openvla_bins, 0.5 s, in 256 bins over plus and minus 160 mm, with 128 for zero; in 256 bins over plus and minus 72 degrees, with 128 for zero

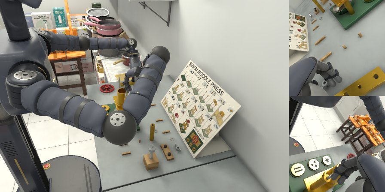R -47 -20 881, -5 80 59, -80 -39 46, 33, tips 14 23 124, 24 71 125, 6 71 125, -10 41 66, -22 40 59. L -71 -122 1354, -4 81 58, -31 -56 77, 40, tips 15 -20 124, 23 -75 125, 6 -74 125, -10 -41 66, -21 -39 60. Base. Camera 726, 4 -82 -57

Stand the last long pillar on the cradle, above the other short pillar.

190 192 123 126 135 132 87 128 128 128 128 128 128 128 128 128 128 128 128 129 127 129 128 128 128 128 128 128 107 128 128 128 128 128 128 128 128 128 128 128 128 128 128 128 128 128 128
